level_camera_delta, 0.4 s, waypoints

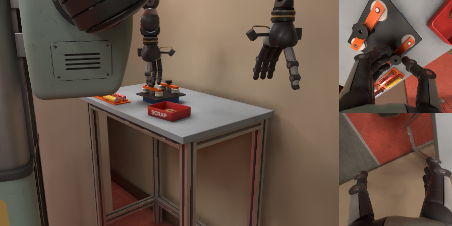R 291 170 903, 0 100 0, -29 0 96, 126, tips 0 -75 145, 23 74 147, 0 74 147, -23 74 147. L -74 260 1345, 1 100 0, -23 0 -97, 26, tips 0 23 145, 23 -19 147, 0 -20 147, -23 -20 146. Base. Camera 353, 0 28 96, 100 1 0

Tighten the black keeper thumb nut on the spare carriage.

R500500500500500500500 L500500500501598500481t500472487i500516494m500516494r500515494 B500500500
